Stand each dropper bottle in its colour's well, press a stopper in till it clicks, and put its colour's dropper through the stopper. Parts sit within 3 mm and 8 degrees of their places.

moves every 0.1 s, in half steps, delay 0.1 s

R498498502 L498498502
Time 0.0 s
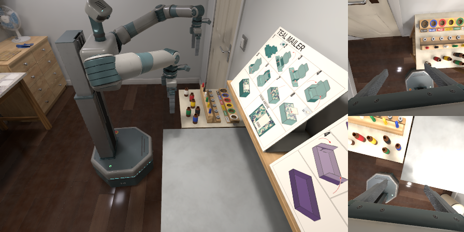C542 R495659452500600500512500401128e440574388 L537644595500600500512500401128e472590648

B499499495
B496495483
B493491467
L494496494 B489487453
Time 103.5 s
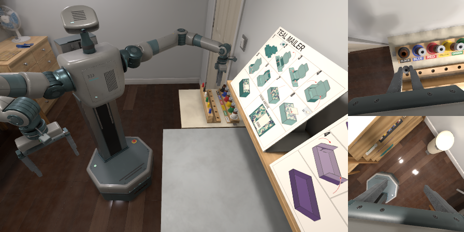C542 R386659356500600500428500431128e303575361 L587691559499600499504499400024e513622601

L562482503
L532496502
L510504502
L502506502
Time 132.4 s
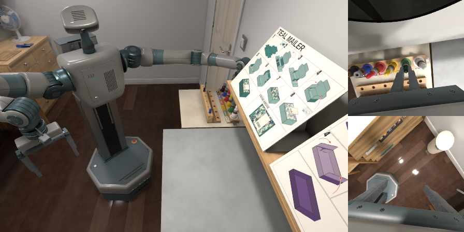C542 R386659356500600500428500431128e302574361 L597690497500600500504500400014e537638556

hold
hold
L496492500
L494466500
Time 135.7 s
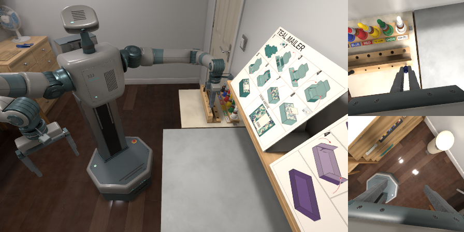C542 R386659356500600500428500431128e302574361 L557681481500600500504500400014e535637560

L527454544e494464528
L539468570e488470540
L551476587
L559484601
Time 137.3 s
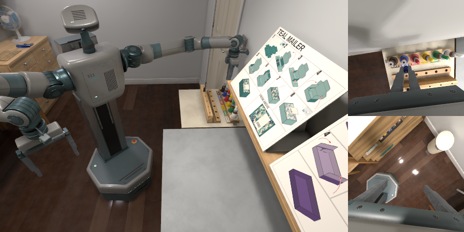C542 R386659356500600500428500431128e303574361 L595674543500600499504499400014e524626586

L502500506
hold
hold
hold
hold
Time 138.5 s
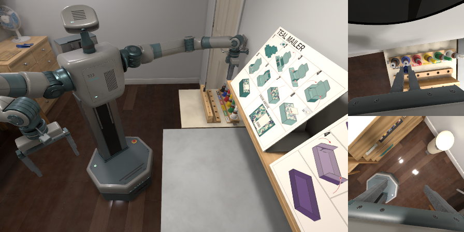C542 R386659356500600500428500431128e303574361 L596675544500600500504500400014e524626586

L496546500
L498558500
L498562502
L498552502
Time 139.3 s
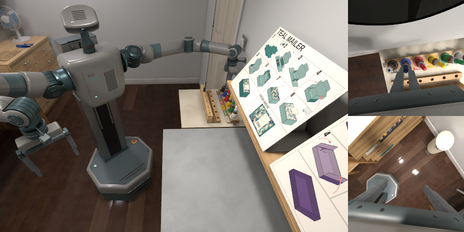C542 R386659356500600500428500431128e303574361 L596690544500600500504500400014e523628588

hold
hold
L498500500
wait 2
L498500500500500500524
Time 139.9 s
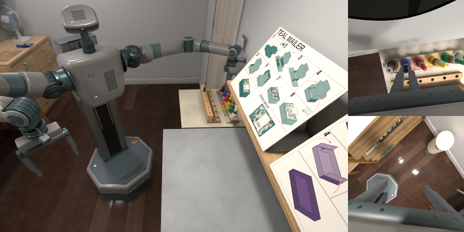C542 R386659356500600500428500431128e303574361 L596690544500600500504500400014e523628588

hold
hold
hold
L480498500
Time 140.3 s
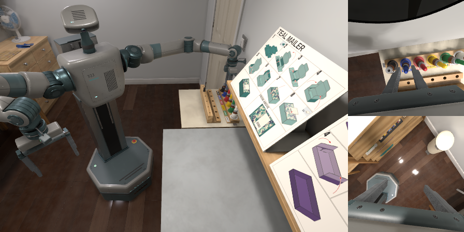C542 R386659356500600500428500431128e303574361 L596691544500600500504500400038e523628588

L450500499
L414502499
L384504497
L368506496
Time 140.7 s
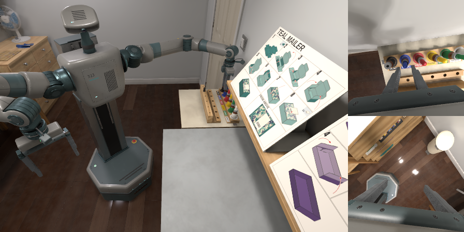C542 R386659356500600500428500431128e303574361 L587691544501600500504500400038e516624596

L362508496e439458567
L366510496
L380512495
L408512497
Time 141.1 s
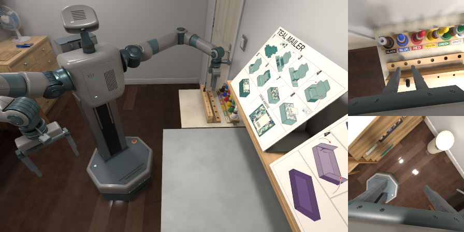C542 R386659356500600500428500431128e303574361 L564693543502600500504500400038e506616607

L444514497
L474510498
hold
L496502502500500502500
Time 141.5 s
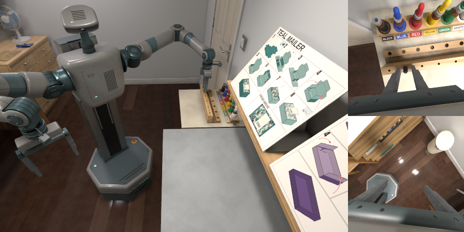C542 R386659356500600500428500431128e303574361 L554695542501600500504500400038e503614609

hold
hold
L498498500
hold
L500498502
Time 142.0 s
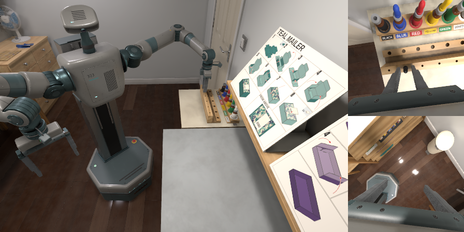C542 R386659356500600500428500431128e303574361 L554696542500600500504500400038e503614609

L498498504500500500474
L498498504
hold
hold
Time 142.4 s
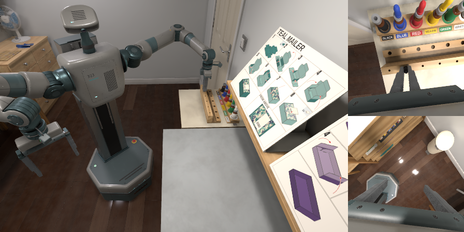C542 R386659356500600500428500431128e303574361 L554696543500600500504500400014e503614609

L498482500
L498456500
L498430500
L498416502
L502418504
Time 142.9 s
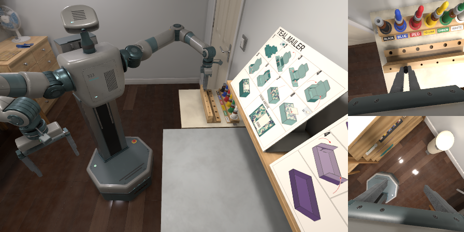C542 R386659356500600500428500431128e303574361 L554688543500600500504500400014e502613610

L512428508
L534444514
L560458523
L586472535
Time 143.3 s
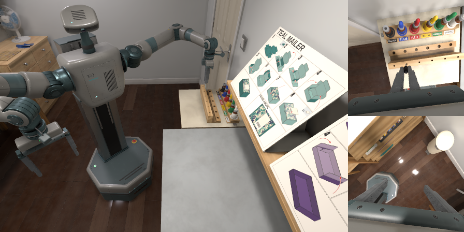C542 R386659356500600500428500431128e303574361 L558676544500600500504500400014e504614609

L605482543
L615490549
L617496549
L613500547
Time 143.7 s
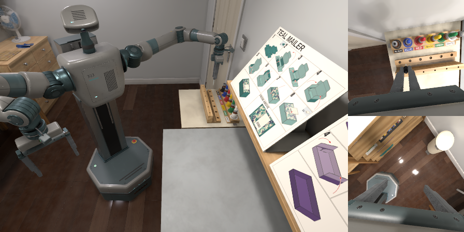C542 R386659356500600500428500431128e303574361 L577673552499600499504499400014e511618602

L601502543
L576502533
L546502521
L522502512
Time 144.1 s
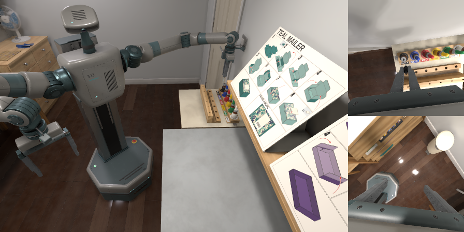C542 R386659356500600500428500431128e303574361 L593674559499600499504499400014e519624594

hold
hold
L498498500
hold
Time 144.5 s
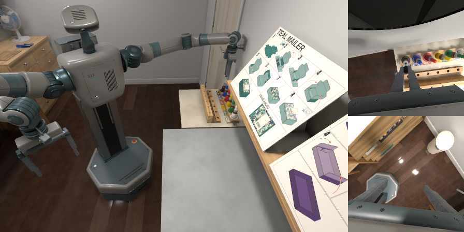C542 R386659356500600500428500431128e303574361 L595674559500600500504500400014e519624593

hold
L498510500
L498524500
L498546500
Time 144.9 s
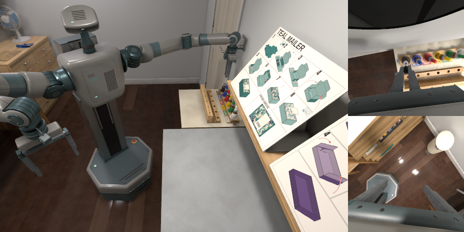C542 R386659356500600500428500431128e303574361 L595676559500600500504500400014e519624593

L498558500
L496560502
L496552500
L496536500
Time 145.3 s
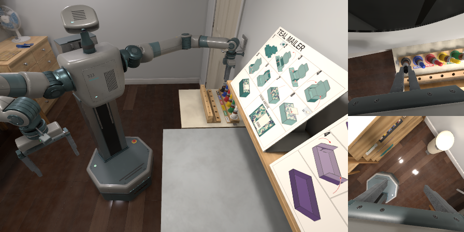C542 R386659356500600500428500431128e303574361 L595687560500600500504500400014e518624595

L498522500
L498510500
L498506500
hold
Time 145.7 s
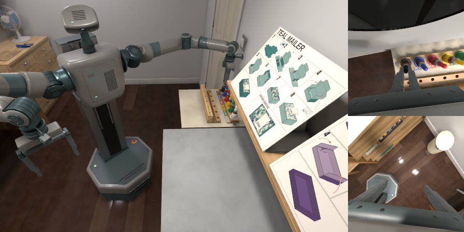C542 R386659356500600500428500431128e303574361 L595690559500600500504500400014e518625595

hold
hold
L498500500500500500524
hold
hold
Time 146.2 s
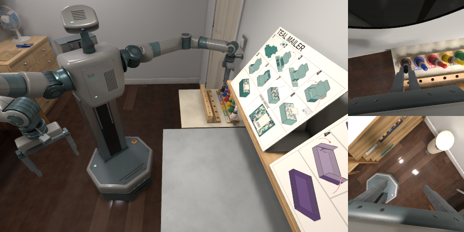C542 R386659356500600500428500431128e303574361 L595690559500600500504500400034e518625595

hold
L496492500
L492466498
L486438494
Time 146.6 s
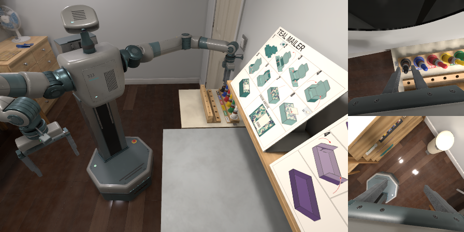C542 R386659356500600500428500431128e303574361 L595689559500600500504500400038e518625595

L472420484
L454420475500500500532
L434436463
L419450455
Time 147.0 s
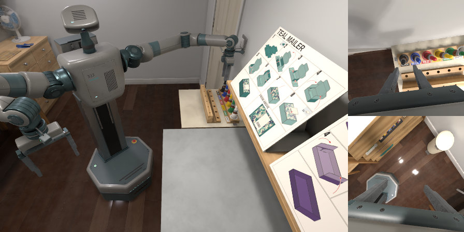C542 R386659356500600500428500431128e303574361 L589676555500600500504500400070e515622598

L411466449
L409476449e478488526
L417484453
L430490461
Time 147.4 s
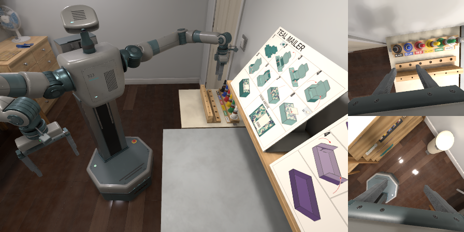C542 R386659356500600500428500431128e303574361 L574672547501600501504501400070e511618602

L454494475
L476498486
hold
hold
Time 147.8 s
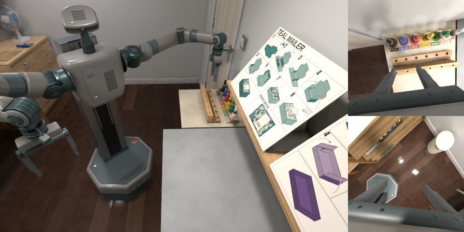C542 R386659356500600500428500431128e303574361 L568671543500600500504500400070e510618604

hold
hold
hold
hold
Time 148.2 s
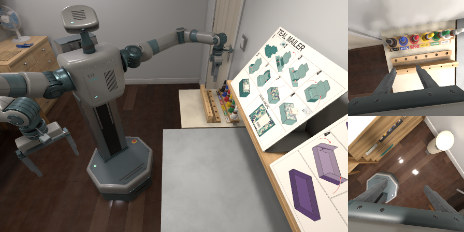C542 R386659356500600500428500431128e303574361 L568671543500600500504500400070e510618603

hold
hold
hold
hold
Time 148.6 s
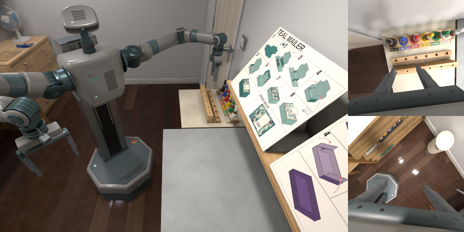C542 R386659356500600500428500431128e303574361 L568671543500600500504500400070e510618603

done
